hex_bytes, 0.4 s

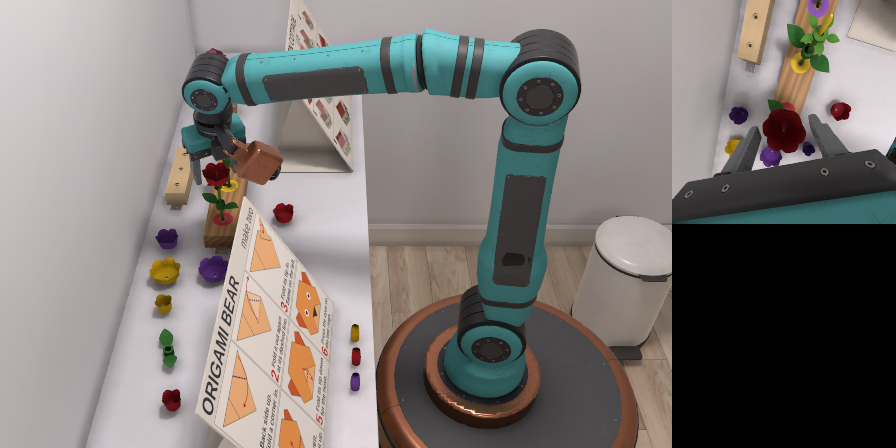R -235 887 1127, -8 98 15, 87 0 49, 67. Base. Camera 1048, 0 67 74, 100 0 0

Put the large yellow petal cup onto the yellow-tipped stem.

8187B96ED7FC7FA7E3647800800800
